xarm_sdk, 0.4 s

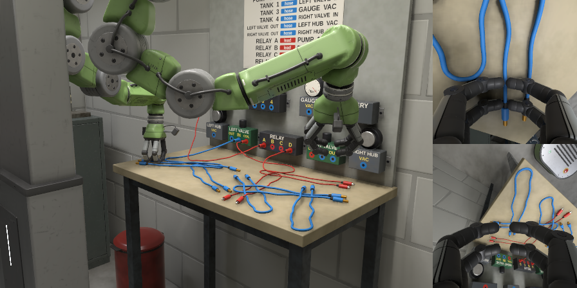R 406 -417 178, 33 24 -91, -58 82 0, 13, tips 18 -15 130, 18 14 130, -18 15 130, -18 -14 130. L 437 326 0, -12 -8 -99, -83 -54 14, 1, tips 19 8 132, 18 -9 132, -18 -10 131, -18 11 130. Base. Camera -415 -889 395, 68 70 -21, 72 -69 0
right.set_servo_cartesian([406.1, -417.1, 178.5, 179.9, 24.1, -144.7])
right.set_gripper_position(90)
right.move_thumb(18.4, -14.9, 130.2)
right.move_index(18.4, 14.5, 130.2)
right.move_middle(-18.4, 14.6, 130.4)
right.move_ring(-18.4, -14.4, 130.2)
left.set_servo_cartesian([437.3, 326.4, -0.2, 172.0, 0.1, -57.2])
left.set_gripper_position(8)
left.move_thumb(18.5, 8.5, 131.7)
left.move_index(18.4, -8.6, 131.8)
left.move_middle(-18.4, -9.8, 131.2)
left.move_ring(-18.4, 11.5, 130.3)
base.move(0.0, 0.0, 0.0)

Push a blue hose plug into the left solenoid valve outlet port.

right.set_servo_cartesian([406.5, -416.9, 178.5, 179.9, 24.1, -144.7])
right.set_gripper_position(91)
right.move_index(18.4, 15.1, 129.8)
right.move_middle(-18.4, 14.2, 130.8)
right.move_ring(-18.4, -15.1, 129.8)
left.set_servo_cartesian([434.6, 325.7, -4.3, 171.8, 0.1, -57.2])
left.set_gripper_position(0)
left.move_thumb(18.5, -8.3, 118.0)
left.move_index(18.4, 16.7, 111.3)
left.move_middle(-18.4, 15.2, 111.6)
left.move_ring(-18.4, -13.3, 112.7)
base.move(0.1, 0.0, 0.0)
